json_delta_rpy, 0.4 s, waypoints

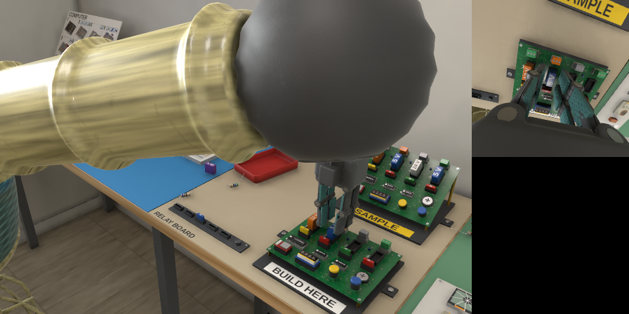R 642 -449 73, 1 0 -100, 10 -99 0, 26. Base. Camera 55 -838 556, 58 67 -46, 76 -65 0

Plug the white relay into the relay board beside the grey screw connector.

{"arm": {"position": {"x": 47.8, "y": 35.6, "z": 37.6}, "rotation": {"roll": 0.2, "pitch": 0.1, "yaw": 0.4}}, "base": {"forward": 0.5, "left": 0.0, "turn_left": 0.0}}
